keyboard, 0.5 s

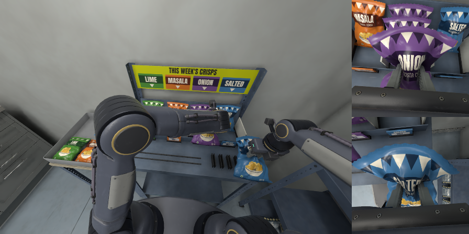R 346 487 251, 1 98 18, 100 0 -10, 30. L 166 476 418, 7 79 61, 99 0 -11, 31. Base. Camera 1543, 0 70 71, 100 0 0

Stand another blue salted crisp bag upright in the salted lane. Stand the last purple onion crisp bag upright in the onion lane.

R> x2 L> a1 f4 w55 i28 l3 x3
